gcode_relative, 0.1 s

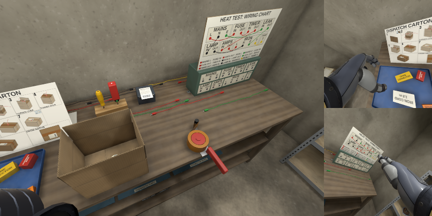R 546 -431 426, 52 11 -85, 83 18 53, 30, tips 56 104 74, 27 144 97, 4 153 102, -18 145 97, -40 123 85. L 72 796 317, 15 -7 -99, -29 -96 2, 66, tips 15 -6 125, 23 -87 126, 6 -87 125, -10 -41 66, -21 -39 60. Base. Head 16 46. Camera 127 23 694, 67 20 -71, 28 -96 0

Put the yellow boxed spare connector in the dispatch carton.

T1 G91 G1 X0.2 Y0.6 Z0.1
T2 G91 G1 X-0.5 Y-0.2 Z0.0 A0.0 B0.0 C0.0 S66.0
M100 (base) -0.5 0.0 -1.8
